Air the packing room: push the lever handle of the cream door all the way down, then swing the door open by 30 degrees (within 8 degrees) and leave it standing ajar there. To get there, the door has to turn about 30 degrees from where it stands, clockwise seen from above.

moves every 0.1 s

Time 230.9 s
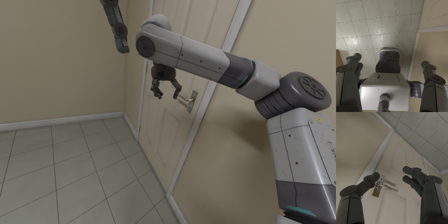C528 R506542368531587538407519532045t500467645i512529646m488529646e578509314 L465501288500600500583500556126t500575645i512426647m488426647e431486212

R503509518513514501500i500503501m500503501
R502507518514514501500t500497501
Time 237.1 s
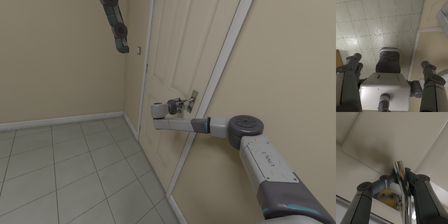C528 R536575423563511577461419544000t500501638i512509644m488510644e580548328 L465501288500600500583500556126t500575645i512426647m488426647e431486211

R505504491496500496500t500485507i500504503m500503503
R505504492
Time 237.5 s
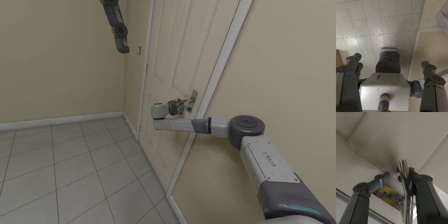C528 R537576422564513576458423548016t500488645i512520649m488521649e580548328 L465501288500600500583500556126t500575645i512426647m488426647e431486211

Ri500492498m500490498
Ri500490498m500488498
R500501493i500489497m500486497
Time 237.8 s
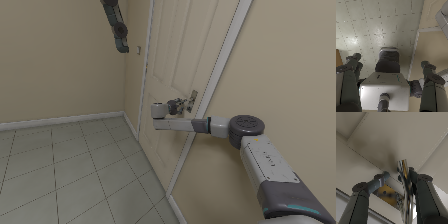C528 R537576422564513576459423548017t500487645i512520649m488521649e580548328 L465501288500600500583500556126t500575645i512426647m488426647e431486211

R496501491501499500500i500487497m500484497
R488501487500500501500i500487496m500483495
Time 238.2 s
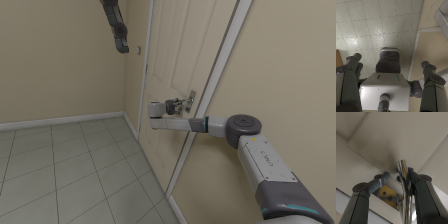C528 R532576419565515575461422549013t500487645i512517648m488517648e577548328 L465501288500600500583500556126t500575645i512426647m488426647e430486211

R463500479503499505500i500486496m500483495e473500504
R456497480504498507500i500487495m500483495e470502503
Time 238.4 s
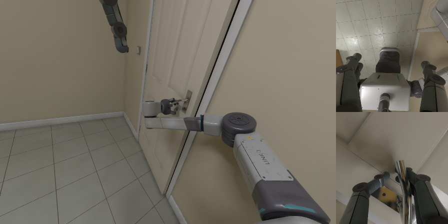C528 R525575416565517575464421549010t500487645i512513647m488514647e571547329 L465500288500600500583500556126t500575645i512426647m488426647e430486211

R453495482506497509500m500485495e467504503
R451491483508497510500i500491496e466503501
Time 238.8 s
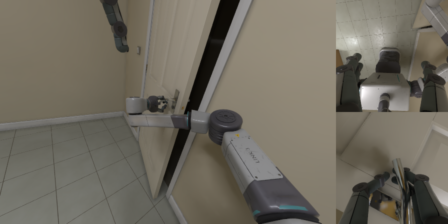C528 R505572411560519578475412540003t500487645i512509645m488505644e559547329 L465500288500600500583500556126t500575645i512426647m488426647e431486211

R451487486512494510500i500495498m500497499e467503497 L500499498
R450486486512494509500i500495498m500501500e467503495
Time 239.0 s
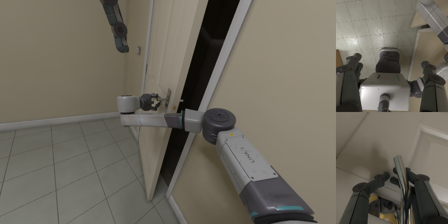C528 R494569409556517581480407532003t500487645i512511646m488502643e552547329 L465501288500600500583500556126t500575645i512426647m488426647e431487212

R451487486512494507500i500494498m500504501e465504494
R450489487511494506500i500494498m500507502e463505492
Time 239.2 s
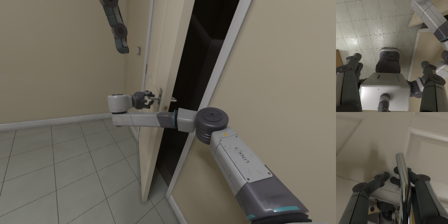C528 R484566407552513585485404524004t500487645i512512646m488504643e545547328 L465501288500600500583500556126t500575645i512426647m488426647e430487212

R451490488510494504500i500494499m500508503e460507491
R454492489508496503500e458508488
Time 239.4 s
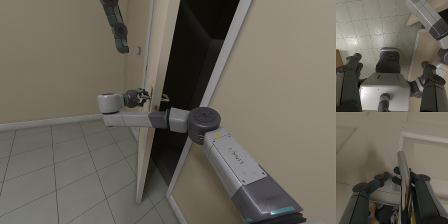C528 R474564405548509587488402517006t500487645i512512646m488508645e538548326 L465501288500600500583500556126t500575645i512426647m488426647e431487212

R458495491507497502500m500504502e459507485
R464497493
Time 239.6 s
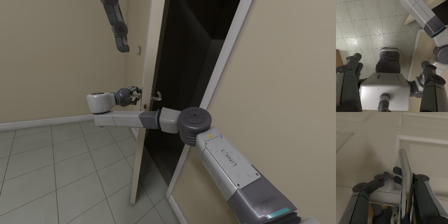C528 R465563403546506588490401512006t500487645i512510646m488510646e530548323 L465500288500600500583500556126t500575645i512426647m488426647e431486212

R471497495503499501500i500497499m500503501
R477498496
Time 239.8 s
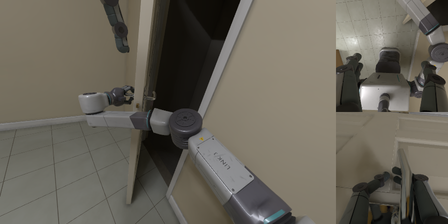C528 R459563402546505589490401511006t500487645i512508646m488510646e523550320 L465501288500600500583500556126t500575645i512426647m488426647e431486212

R483498498i500500499m500503501
R488498498i500501500
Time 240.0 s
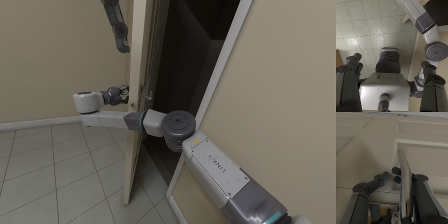C528 R455562402546505589491401510006t500487645i512507645m488512646e519552317 L466501288500600500583500556126t500575645i512426647m488426647e431486212

R493498498500500500500i500502501m500503501
R498498499i500503501m500502500
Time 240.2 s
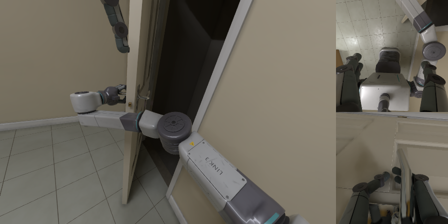C528 R453562402546505589490401510007t500487645i512508645m488512647e516552316 L466501288500600500583500556126t500575645i512426647m488426647e431486212

Ri500504501
Rm500501500
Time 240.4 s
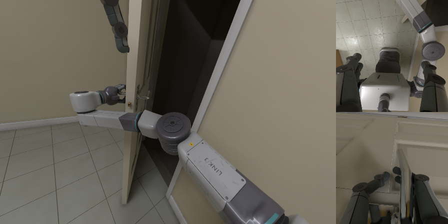C528 R452562402546505589490401510008t500487645i512510646m488514647e516552315 L465501288500600500583500556126t500575645i512426647m488426647e431486212

Rm500499500
R501498498t500497500i500504500m500503500
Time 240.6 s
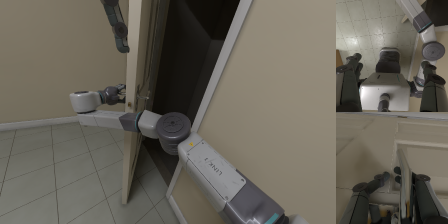C528 R452562402546505589490401510009t500487645i512512646m488514647e516552315 L465501288500600500583500556126t500575645i512426647m488426647e431486212

R500496498502500500500t500491500i500509500m500509500
R499493497503500500500t500486500i500514500m500516499
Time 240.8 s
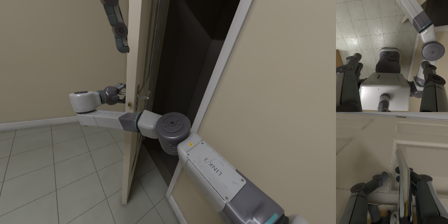C528 R452562402546503589491401509020t500481645i512517646m488519647e516552315 L465501288500600500583500556126t500575645i512426647m488426647e431486212

R498489495505500500500t500483500i500517500m500517500
R497486492506500501500t500482500i500519500m500517500
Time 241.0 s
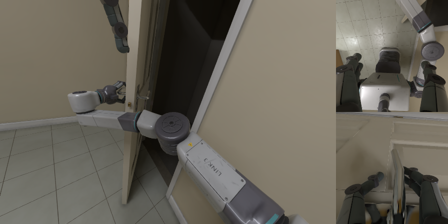C528 R451559401546500589491401505041t500471645i512527646m488529646e515552315 L465501288500600500583500556126t500575645i512426647m488426647e431486212

R496488489506500501500t500482500i500519500m500517500
R494490485505500500500t500482500i500519500m500518500
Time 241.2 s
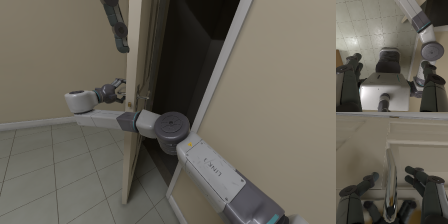C528 R450557399546497589492400501063t500460646i512539646m488539647e514552315 L465501288500600500583500556126t500575645i512426647m488426647e431486212

R490495478t500482500i500519500m500518500
R486498472t500484500i500516500m500516500e487501491
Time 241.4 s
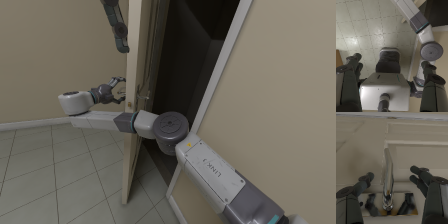C528 R448556394546496589491400499085t500448646i512551647m488550647e513551314 L465501288500600500583500556126t500575645i512426647m488426647e431486212

R482500465e484501488
R481501460e482503486
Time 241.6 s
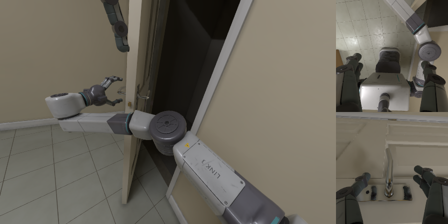C528 R444556386546495589491400499098t500442646i512557647m488557647e511551312 L466500288500600500583500556126t500575645i512426647m488426647e431487212

R480500458e481505484
R480501459e479506483
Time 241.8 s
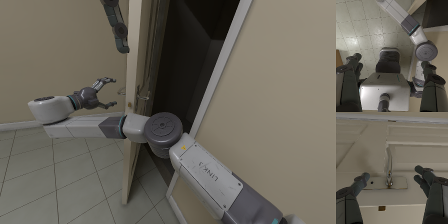C528 R439557378546495589491400499099t500441646i512557647m488558647e508551310 L465501288500600500583500556126t500575645i512426647m488426647e431487212

R481502462e480507483
R484501468e481498482
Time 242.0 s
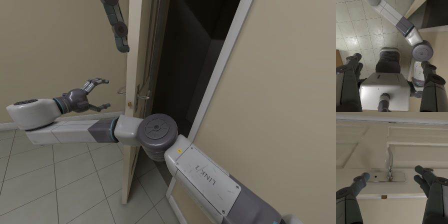C528 R435558370546496589491400500100t500441646i512557647m488558647e505551306 L465500288500600500583500556126t500575645i512426647m488426647e431486212

R490499478e485490483
R494497485e489489486
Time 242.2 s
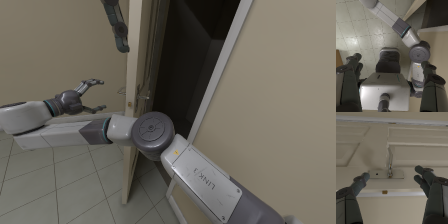C528 R433558366546495589491400499100t500441646i512557647m488558647e502548303 L465501288500600500583500556126t500575645i512426647m488426647e431487212

R499499492e493496492
hold
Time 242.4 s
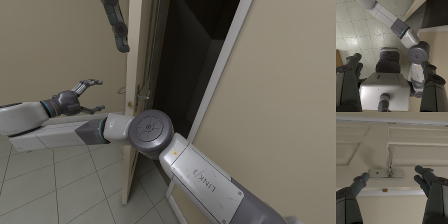C528 R433558365546495589491400499100t500441646i512558647m488558647e501546302 L465500288500600500583500556126t500575645i512426647m488426647e431487212

hold
hold
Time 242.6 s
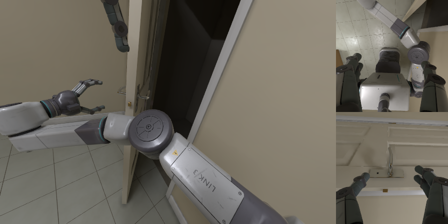C528 R433558365546495589491400499100t500441646i512558647m488558647e501546302 L465500288500600500583500556126t500575645i512426647m488426647e431486212

hold
hold
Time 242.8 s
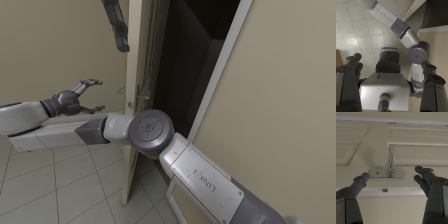C528 R433558365546495589491400499100t500441646i512558647m488558647e501546302 L466500288500600500583500556126t500575645i512426647m488426647e431486212

R503498500
hold
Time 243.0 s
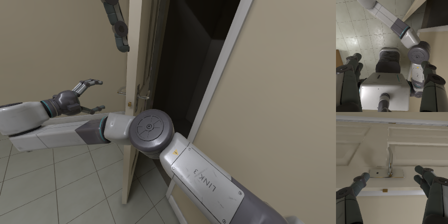C528 R433558365546495589491400499100t500441646i512558647m488558647e501546302 L466500288500600500583500556126t500575645i512426647m488426647e431486212

R503499500
hold
